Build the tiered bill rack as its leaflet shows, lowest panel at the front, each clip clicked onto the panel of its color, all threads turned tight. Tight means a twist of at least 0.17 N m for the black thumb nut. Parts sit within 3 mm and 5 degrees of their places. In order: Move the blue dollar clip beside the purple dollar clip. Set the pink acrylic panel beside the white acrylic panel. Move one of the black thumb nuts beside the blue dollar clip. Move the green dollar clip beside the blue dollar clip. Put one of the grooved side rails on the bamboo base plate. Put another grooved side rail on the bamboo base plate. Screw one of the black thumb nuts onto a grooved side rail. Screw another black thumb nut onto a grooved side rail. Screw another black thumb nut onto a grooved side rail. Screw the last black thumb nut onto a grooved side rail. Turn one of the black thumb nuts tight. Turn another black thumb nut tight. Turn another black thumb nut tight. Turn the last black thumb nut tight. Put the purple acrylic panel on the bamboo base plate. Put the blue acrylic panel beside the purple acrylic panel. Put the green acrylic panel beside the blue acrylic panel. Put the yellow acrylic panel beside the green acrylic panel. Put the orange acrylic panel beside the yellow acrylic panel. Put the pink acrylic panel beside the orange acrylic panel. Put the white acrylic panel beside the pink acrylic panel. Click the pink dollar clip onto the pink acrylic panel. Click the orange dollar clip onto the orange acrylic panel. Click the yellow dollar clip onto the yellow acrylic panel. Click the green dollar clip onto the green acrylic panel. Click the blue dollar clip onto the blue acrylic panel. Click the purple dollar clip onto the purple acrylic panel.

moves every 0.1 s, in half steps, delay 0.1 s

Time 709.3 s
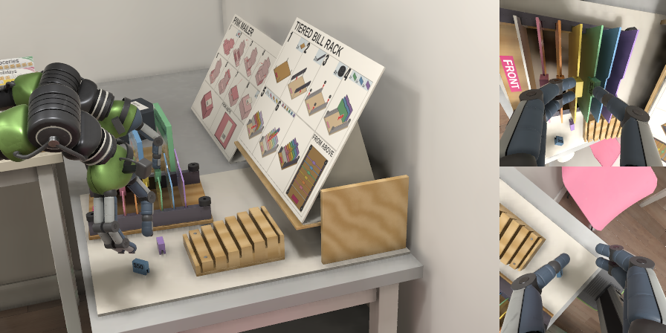C524 R448637497523597488451500413038t500472645i512527646m488527646e344606495 L439646583534594507592465518025t500523646i512481647m488481647e322606600

Lt500493500
Lt500492500
Lt500492500
L496532501t500491499
L496534501t500491499
Lt500490499
Lt500490499
hold
Lt500490498
Lt500489498
hold
Lt500489498
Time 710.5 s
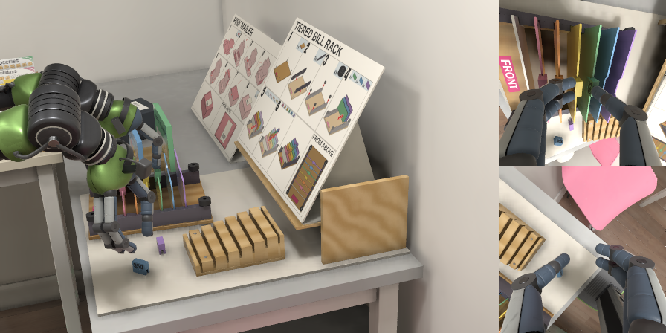C524 R448637497523597487451500413038t500472645i512527646m488527646e344606495 L440645583535593507592464518023t500521646i512481647m488481647e322607600

hold
Lt500488498
hold
R504502499 L494526501
R509502493 L494510501
R518504482 L496496501
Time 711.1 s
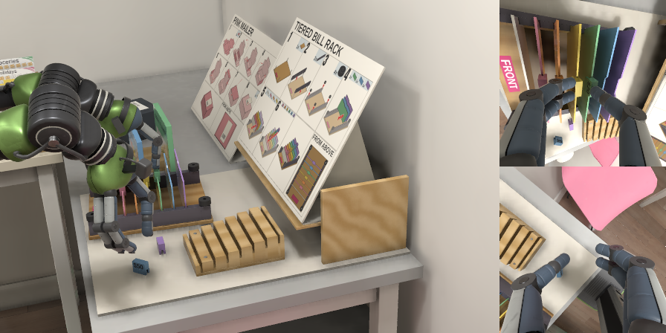C524 R448637497523597487451500413038t500472645i512527646m488527646e344606495 L440645583535593507592464518021t500519645i512481647m488481647e322607600

R530504469 L498486502
R542504455 L499476494497496508500
R551504442 L498464480497490506500t500498500
R556504436 L499464456495480507500t500507501
R552504440 L503476426493468511500t500509501
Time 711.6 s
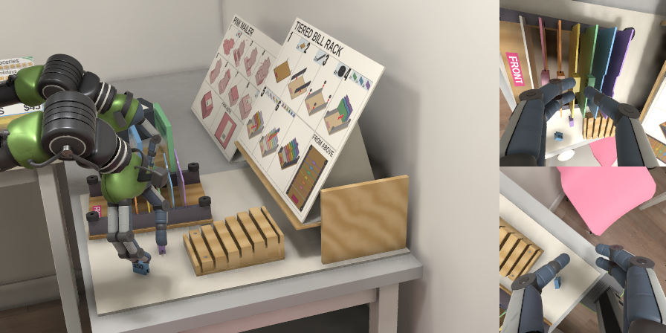C524 R456638489522597488451500413038t500472645i512527646m488527646e352607494 L439642582530595506593469520011t500510644i512481647m488481647e324607599

R544504451 L506496398488458517500t500508501
R530504465 L509514376486448518500
R519502478 L508526366483442520500
L509532362483440520500
L507532362483440522500t500501500
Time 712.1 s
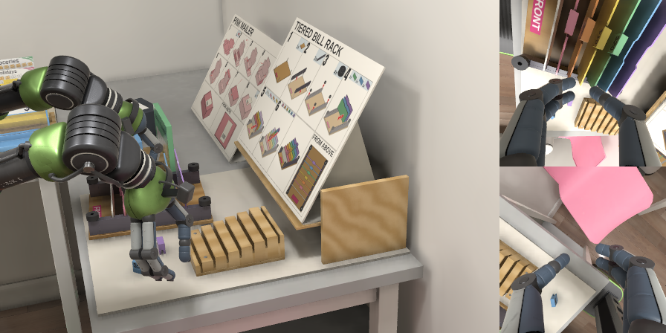C524 R465639479522597488451500413038t500472645i512527646m488527646e363606492 L441642557515599505582484555020t500519645i512481647m488481647e346602585

L507532362483440522500
L508532370483442520500
L506532386486450516500
L505530412488460513500
L501526442493474509500
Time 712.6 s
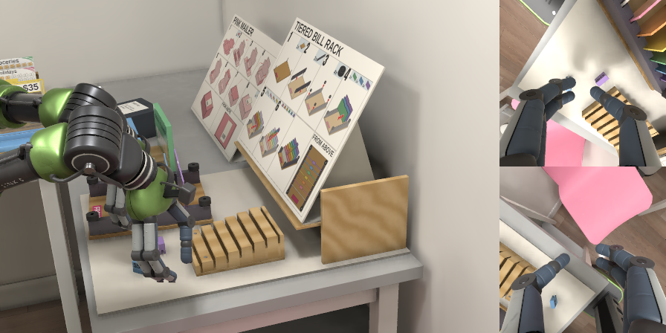C524 R465639479522597488451500413038t500472645i512527646m488527646e363606492 L443649530501600498555501583021t500520645i512481647m488481647e363591569

L500520470495484505500
L497514488
L496510498
hold
hold
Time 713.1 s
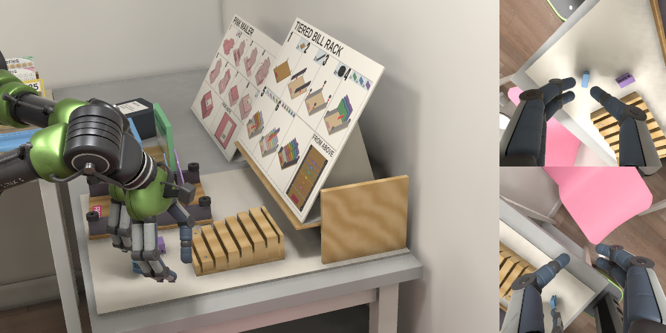C524 R465639479522597487451500413038t500472645i512527646m488527646e363606492 L443654522497600494544506590021t500520645i512481647m488481647e369585562

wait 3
R498498502
hold
L498498502
R498498502
hold
hold
L498504504500502500500
L497514506498506500500
L499528506498508500500
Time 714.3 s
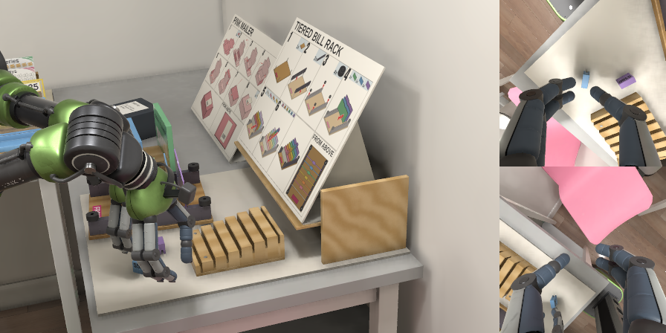C524 R465639479522597488451500413038t500472645i512527646m488527646e363606492 L443654522497600494545506589021t500520645i512481647m488481647e369585562

L499538506498508500500
L500538504
L498534504500502500500
L498524502
L498516502
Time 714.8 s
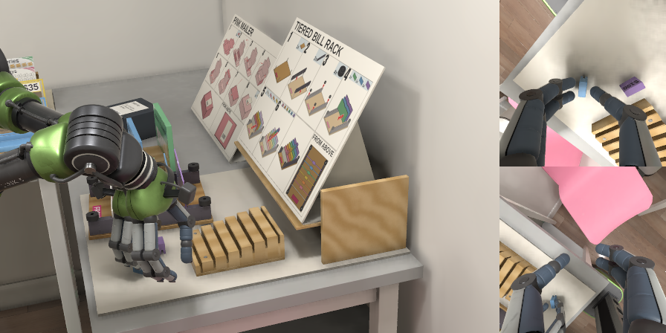C524 R465639479522597488451500413038t500472645i512527646m488527646e363606492 L443663523497600494548507587021t500520645i512481647m488481647e370585562

hold
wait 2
Lt500496500i500504500m500504500
Lt500495500i500505500m500505500
Li500505500m500505500
Lt500495500i500505500m500505500
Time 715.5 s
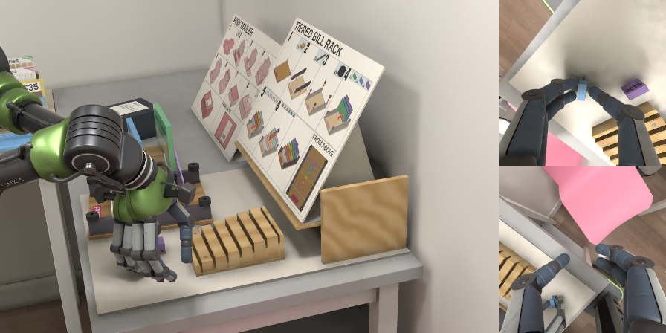C524 R465639479522597488451500413038t500472645i512527646m488527646e363606492 L443664523497600494548507587015t500516645i512484647m488485647e370584562

Lt500495500i500505500m500505500
Lt500495500i500505500m500505500
Lt500495498i500504498m500504498
Lt500484492i500513494m500513494
R498498502 Lt500474484i500521489m500521489
Lt500471482i500523488m500523488
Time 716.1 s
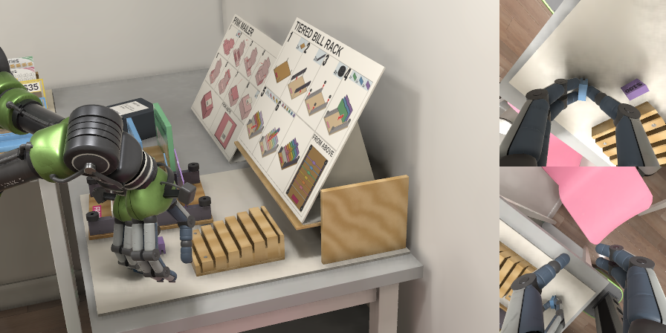C524 R465639479522597488451500413038t500472645i512527646m488527646e363606492 L443664523497600494548507587007t500512645i512488646m488488647e370584562

Li500524488m500524488
L498490502
L498478502500502500500t500474485
L497456506500506500500
L499434512500510500500
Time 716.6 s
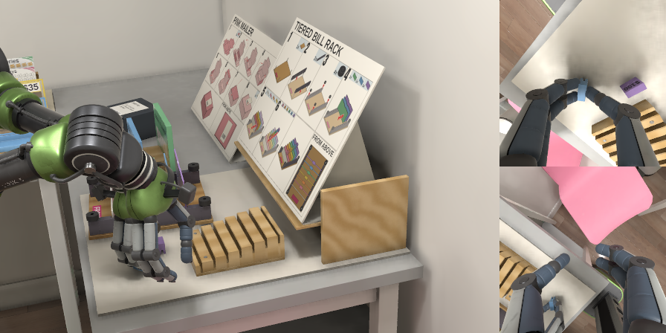C524 R465639479522597488451500413038t500472645i512527646m488527646e363606492 L443662523497600494549507587005t500511644i512488646m488488646e370585562

L501410526500518500500
L503398545500526500500
L505402573500536500500
L508418598500540500500
L511444622500542500500
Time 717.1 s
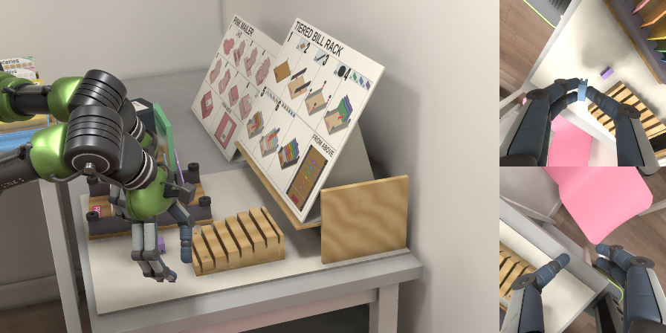C524 R465639479522597488451500413038t500472645i512527646m488527646e363606492 L444641534495600494566507575005t500511644i512488646m488488646e363592572

L514466635500542500500
L515484645500542500500
L516494647502544500500
L516500647502546500500
L515502641500548500500
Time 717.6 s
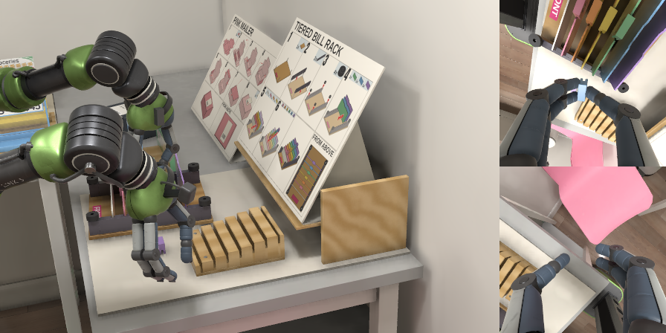C524 R465639479522597488451500413038t500472645i512527646m488527646e363606492 L448637562493600496585508552005t500511644i512488646m488488646e358598584

L511504622500548500500
L508506598500544498500
L504508565500534498500
L501510538500524498500
L500510516
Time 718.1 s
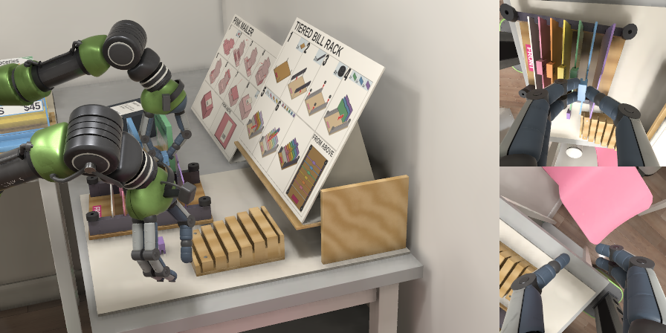C524 R465639479522597488451500413038t500472645i512527646m488527646e363606492 L450638585493600498597508522005t500511644i512488646m488488646e354601595

L497510506
hold
Li500525487m500525487
hold
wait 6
L500500502498500502500
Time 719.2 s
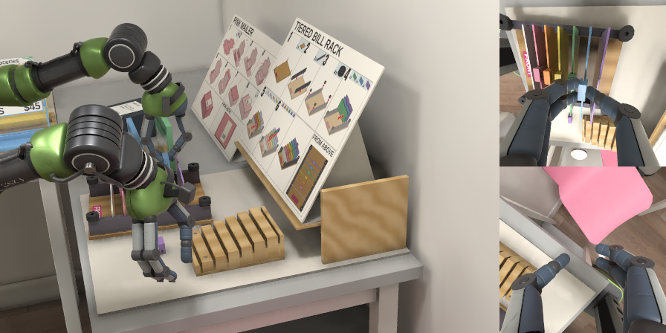C524 R465639479522597488451500413038t500472645i512527646m488527646e363606492 L450640585493600498598508520005t500511644i512488646m488488646e353601595

L502502502495502505500
L502504502495502507500
L502506500495502505500
L500508502498500504500
L498510502
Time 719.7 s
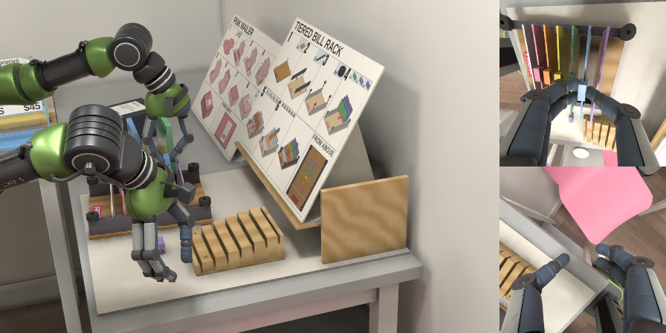C524 R465639479522597488451500413038t500472645i512527646m488527646e363606492 L451641585489599495598512518005t500511644i512488646m488488646e356600595

L498510502
L498508500
Lt500475486
hold
L498500502
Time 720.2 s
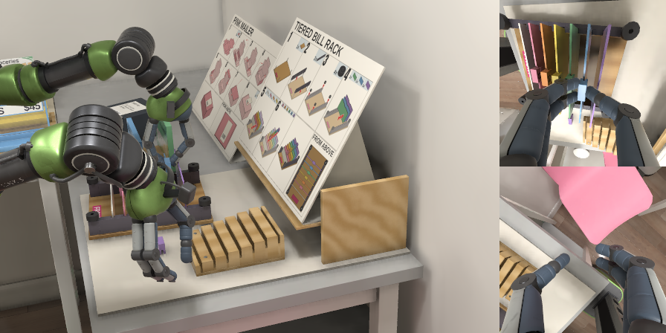C524 R465639479522597488451500413038t500472645i512527646m488527646e363606492 L451643585488599495597512519005t500511644i512488646m488488646e356600595

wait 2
Lt500487494i500513494m500513494
Lt500501500i500501500m500501500
Lt500501500i500499500m500499500
Lt500502500i500497500m500497500
Lt500502500i500496500m500496500
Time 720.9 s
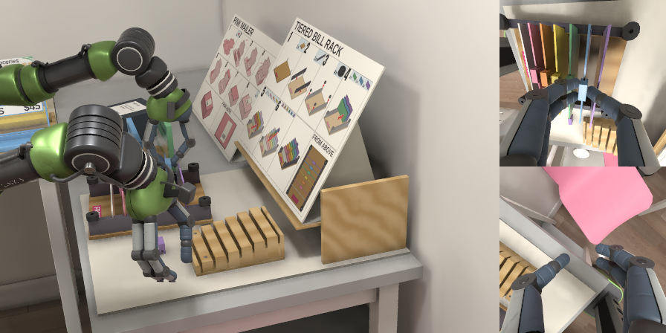C524 R465639479522597488451500413038t500472645i512527646m488527646e363606492 L451643585488599495597512519009t500514645i512487647m488487647e356600595

Lt500504500i500495500m500495500
Lt500505500
hold
Lt500502501
Lt500501501
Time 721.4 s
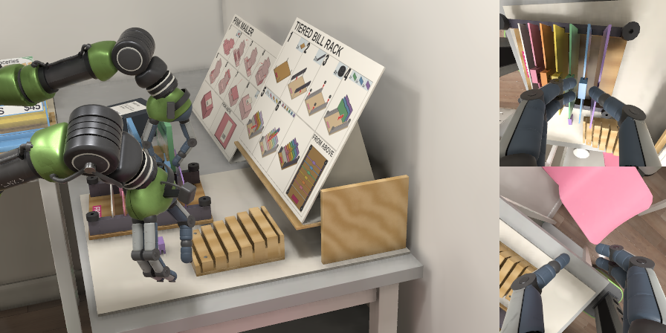C524 R465639479522597488451500413038t500472645i512527646m488527646e363606492 L451643585488599495597512519019t500518645i512482647m488482647e356600595

L498496500
L498494500
L496488500500500498500
L494482501500500496500
L490482499504500486500
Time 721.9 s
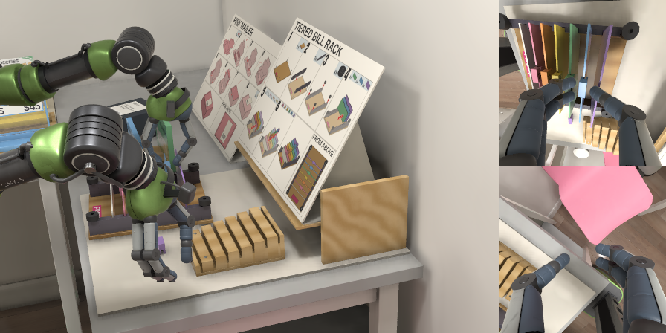C524 R465639479522597488451500413038t500472645i512527646m488527646e363606492 L451642585489599495598512519021t500519646i512482647m488482647e355600595

L482488498507500473500
L476498495511500461500
L472504495512500453500
L472508497512500453500
L474512497511500457500
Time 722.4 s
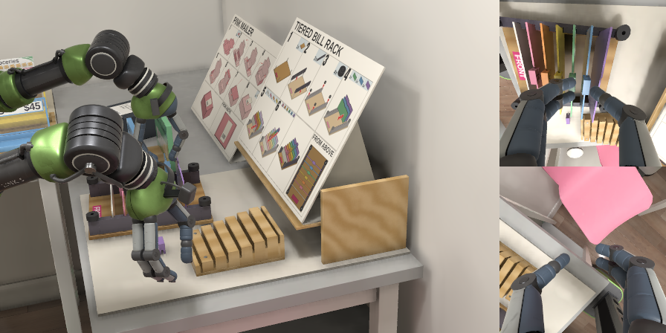C524 R465639479522597488451500413038t500472645i512527646m488527646e363606492 L448641585513599502597487519021t500519646i512482647m488482647e338605596

L480516498508500469500
L488518499504500482500
L494520499
L496524500
L494528499
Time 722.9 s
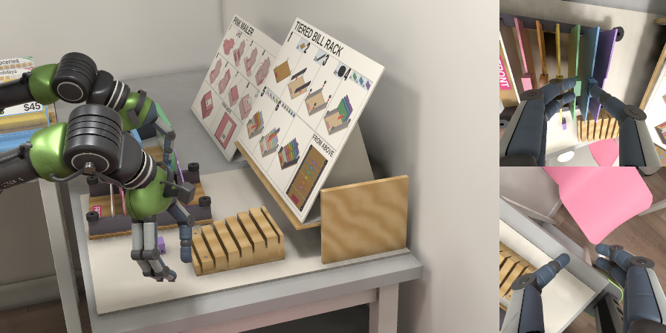C524 R465639479522597488451500413038t500472645i512527646m488527646e363606492 L446643584531595506593468518022t500520646i512482647m488482647e328606598

L494532499
L494532501
Lt500496500
Lt500495500
L496528501t500494500
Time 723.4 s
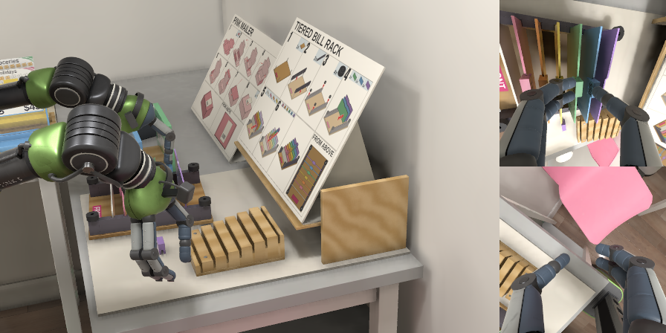C524 R465639479523597488451500413038t500472645i512527646m488527646e363606492 L445644584534594506592466518024t500523646i512482647m488482647e327606598

hold
Lt500493500
L496530501t500492500
L496532501
Lt500492499
Lt500491499
hold
Lt500491499
Lt500490499
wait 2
L494534501t500489498
hold
Lt500489498
Lt500489498m500501499
L494526501t500488498i500501499
L494508501
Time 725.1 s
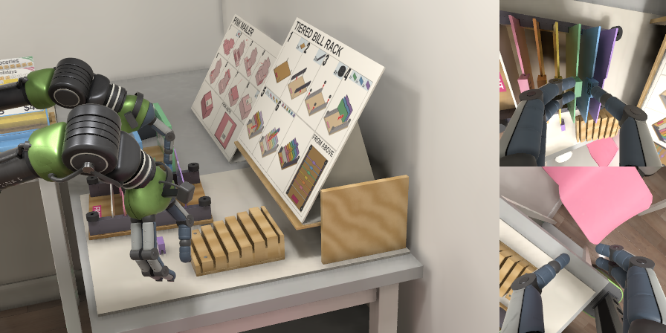C524 R465639479523597488451500413038t500472645i512527646m488527646e363606492 L446644584535594507592465518023t500521646i512481647m488481647e327606598

L496494501
L498486502
L498470498
L497446494500500504500t500499500i500499501m500500501
L499438478497500506500t500507501
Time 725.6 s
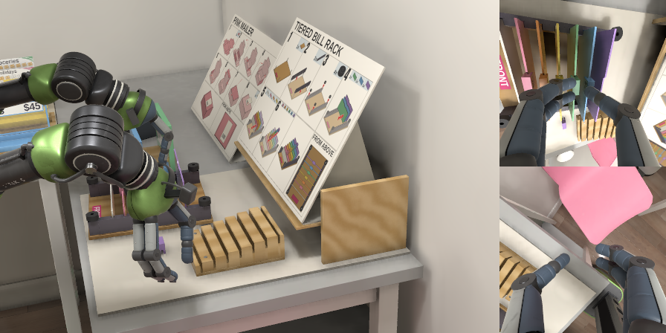C524 R466640479522597487451500413038t500472645i512527646m488527646e363606492 L446641584531595506593469518011t500510644i512482646m488482646e329606598

L502452454497498512500t500509501
L509484423496496520500t500508501
L513522393495496528500
L515550375494496532500
L515566365492496533500
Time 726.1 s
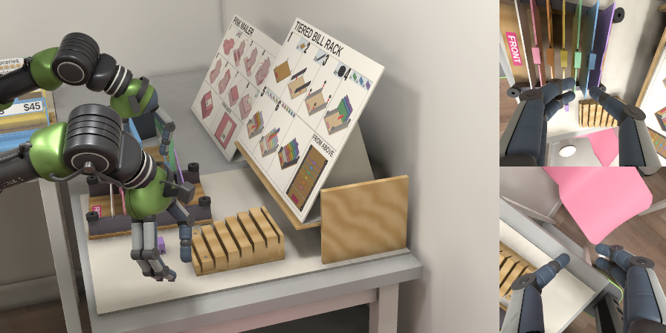C524 R465639479522597487451500413038t500472645i512527646m488527646e363606492 L447635572521598504596479520020t500519645i512481647m488482647e339605594

L512568368492494533500
L511564380492494529500
L507556406493496523500
L504546436494498515500
L500532464497498510500
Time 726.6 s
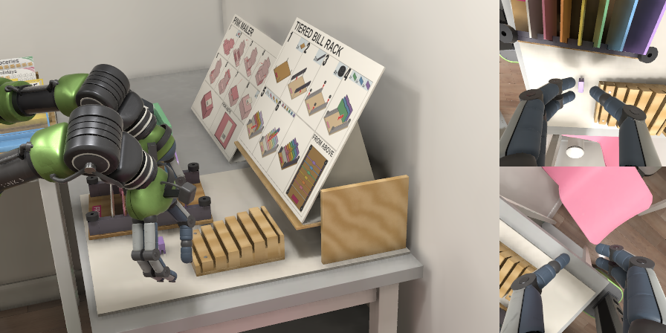C524 R465639479522597488451500413038t500472645i512527646m488527646e363606492 L450650543496600500597504524021t500519645i512481647m488482647e359597579

L500520486
L499510496
hold
hold
hold
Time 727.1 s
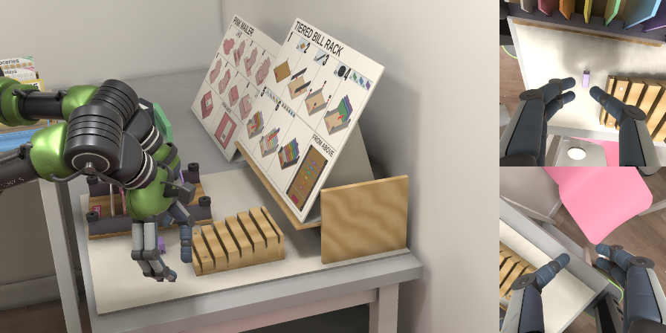C524 R465639479522597488451500413038t500472645i512527646m488527646e363606492 L450654540493600499597507525021t500519645i512481647m488482647e361596578

L500506504
L499514506
L499528506
L499538506498498498500
L500540504
L500536504
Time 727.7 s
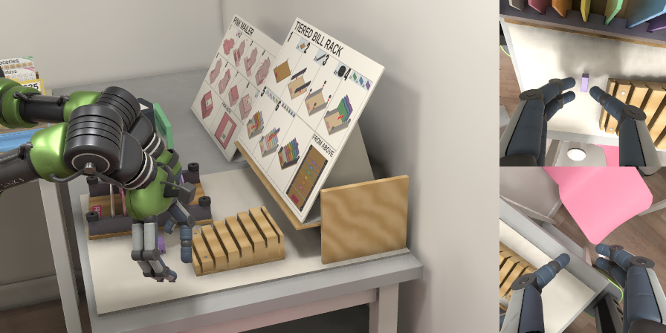C524 R465639479522597488451500413038t500472645i512527646m488527646e363606492 L450659541493600498596507526021t500519645i512481647m488482647e361596578

L498524502
L498514502
L498506502
hold
hold
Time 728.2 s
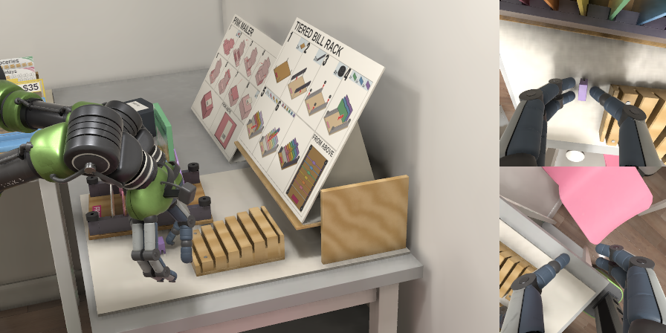C524 R465639479522597488451500413038t500472645i512527646m488527646e363606492 L450664541494600498596507526021t500519645i512481647m488482647e361595578

hold
Lt500495500i500506500m500506500
hold
Lm500506500
Lt500495500i500506500m500506500
Lt500495500i500506500m500506500
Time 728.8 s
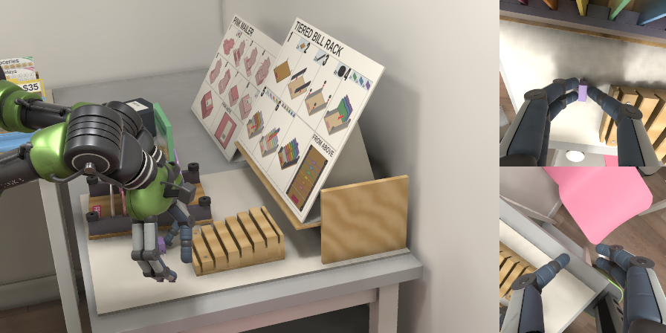C524 R465639479522597488451500413038t500472645i512527646m488527646e363606492 L450664541494600498596507526010t500514646i512486647m488488647e361595578

Lt500501500i500503500m500501500
Lt500489495i500509496m500510496
Lt500478488i500517491m500518491
Lt500469481i500523487m500524486
Lt500471483m500524487
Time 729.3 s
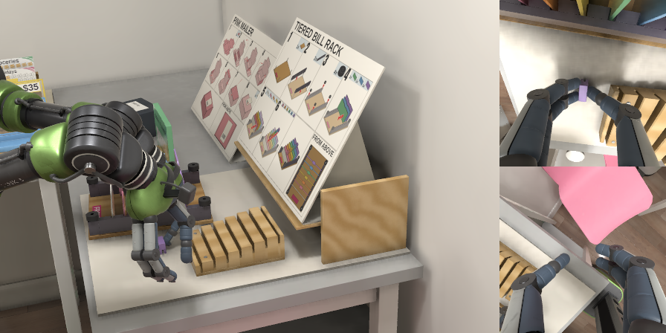C524 R465639479522597488451500413038t500472645i512527646m488527646e363606492 L450664541494600498596507526006t500512644i512489646m488490647e361595578

L498494500i500523488
L498486500
L498468502
L497446506
L498420514500502500500
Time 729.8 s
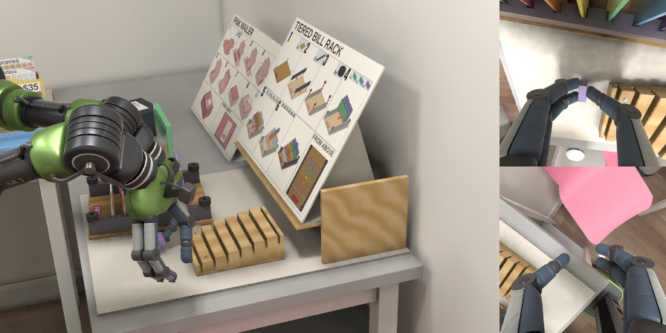C524 R465639479522597488451500413038t500472645i512527646m488527646e363606492 L450659541494600498596507526005t500512644i512489646m488490647e361596579

L501398526
L505392545500504500500
L508400567
L511424592500504502500
L514450615502504502500
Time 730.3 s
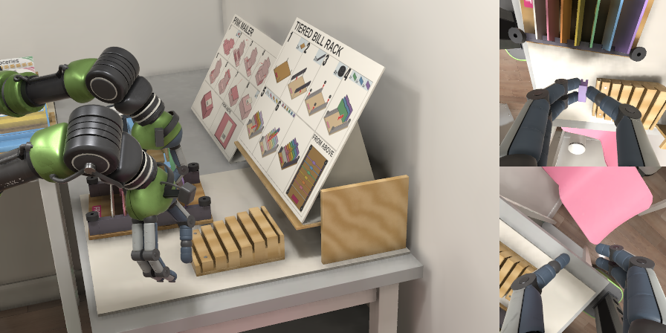C524 R465639479522597488451500413038t500472645i512527646m488527646e363606492 L452638552494600498597506524005t500512644i512489646m488490647e360597583

L516474631502504502500
L517488637500506500500
L516498629500506500500
L513504610
L508510582502504500500
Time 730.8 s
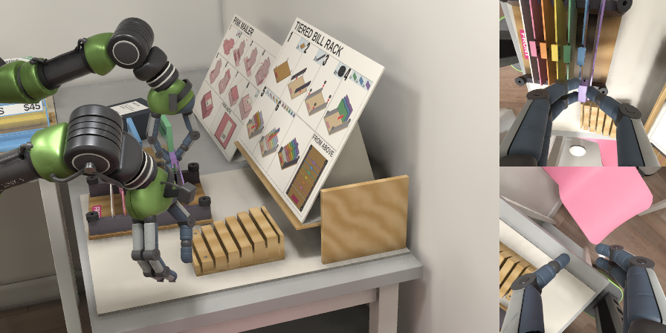C524 R465639479522597488451500413038t500472645i512527646m488527646e363606492 L456636579493600498598507520005t500512644i512489646m488490647e360598592

L504512553
L501510528
L499508512
L498506504
Lt500473485m500525487
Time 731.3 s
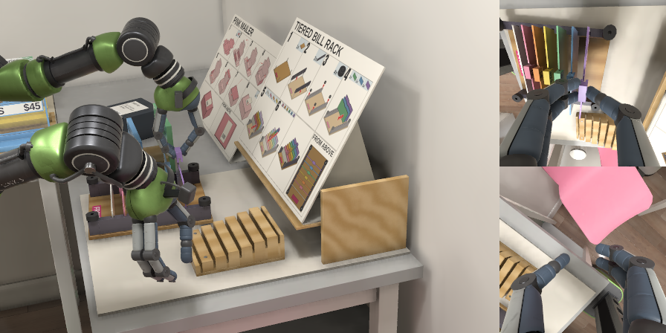C524 R465639479522597488451500413038t500472645i512527646m488527646e363606492 L457638586493600499598507519005t500512644i512489646m488490647e359599595

hold
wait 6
L498500502496502501500
L498502502494502503500
L498504504491502505500
L496506503491502505500
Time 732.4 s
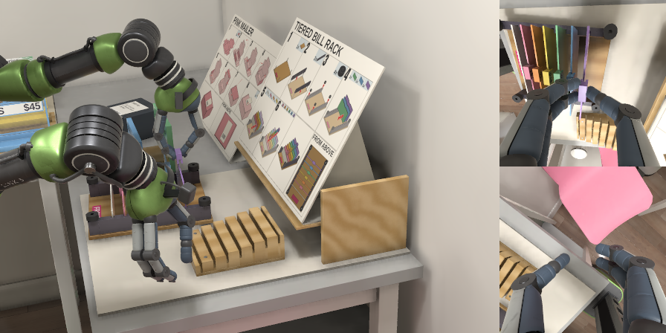C524 R465639479522597488451500413038t500472645i512527646m488527646e363606492 L457638586492600497598508518005t500512644i512489646m488490647e360599595

L496508503
L496510501
L498510500
L498508500
hold
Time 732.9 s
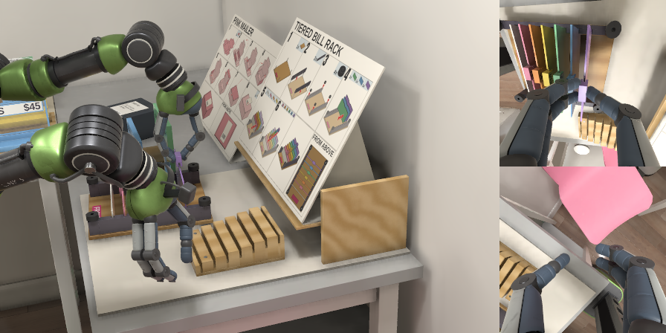C524 R465639479522597488451500413038t500472645i512527646m488527646e363606492 L456641587489599494598511517005t500512644i512489646m488490647e360598596

L498502502
hold
hold
hold
Lt500480490i500518491m500520490
Lt500493497i500506497m500507497
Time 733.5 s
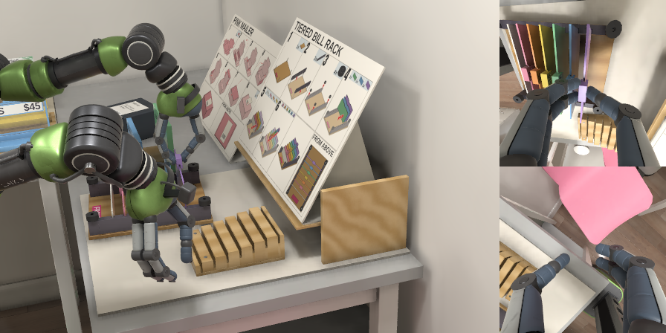C524 R465639479522597488451500413038t500472645i512527646m488527646e363606492 L457641587490599494598511517005t500512644i512489646m488490647e360598596

Lt500501500i500499500m500499500
Lt500502500i500498500m500498500
Lt500503500i500497500m500497500
Lt500504500i500496500m500496500
Lt500506501i500495500m500494500
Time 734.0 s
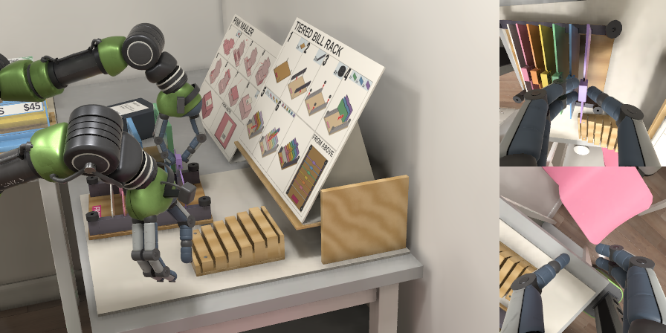C524 R465639479522597488451500413038t500472645i512527646m488527646e363606492 L456641587490599494598511517013t500516644i512486646m488486647e360599596

Lt500504501
Lt500502501
hold
hold
L498496500
L496492500
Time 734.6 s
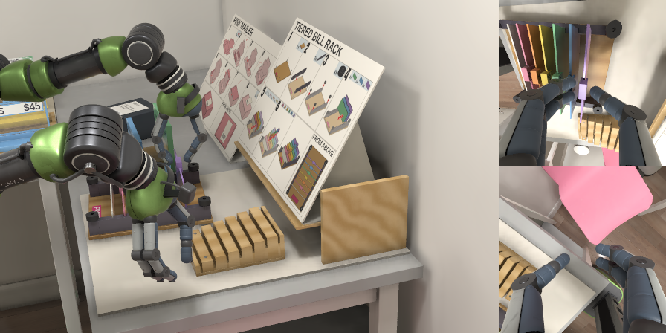C524 R465639479522597488451500413038t500472645i512527646m488527646e363606492 L457641587490599494598511517021t500520646i512482647m488481647e360598596

L496484500500500498500
L494480501501500492500
L488484499504500480500
L480494496510498467500
L474502495513496457500
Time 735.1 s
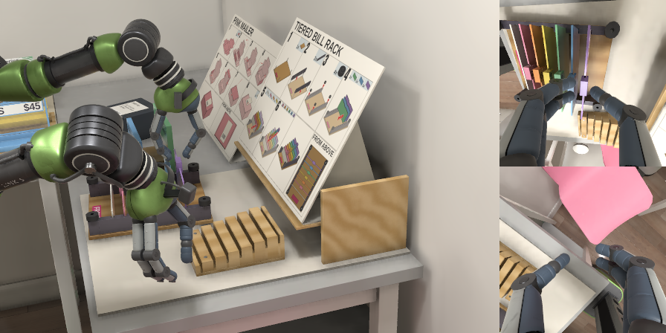C524 R465639479522597488451500413038t500472645i512527646m488527646e363606492 L456639586494600494598507517021t500519646i512482647m488481647e358600596

L472506495514496453500
L474510495511496457500
L478514495511496463500
L484518498507498475500
L490520499
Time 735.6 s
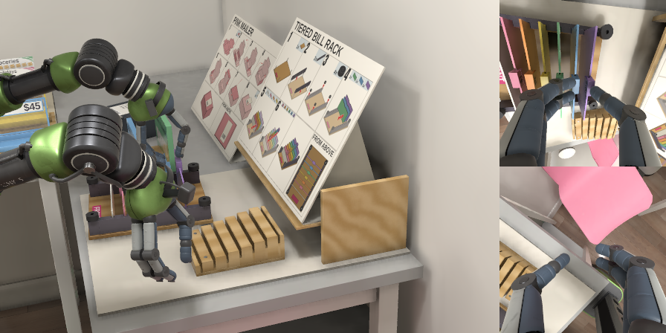C524 R465639479522597488451500413038t500472645i512527646m488527646e363606492 L452640585527596505594472519021t500519646i512482647m488481647e335606597

L494522499
L494528499
L494532499
L494532501t500496499
L494532501t500494499
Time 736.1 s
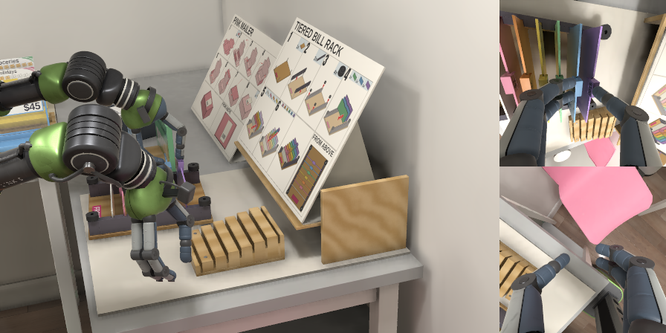C524 R465639479523597488451500413038t500472645i512527646m488527646e363606492 L451642585533594506592466518026t500524646i512482647m488481647e333606597

Lt500493499
Lt500492500
Lt500491500
Lt500490499
Lt500490499
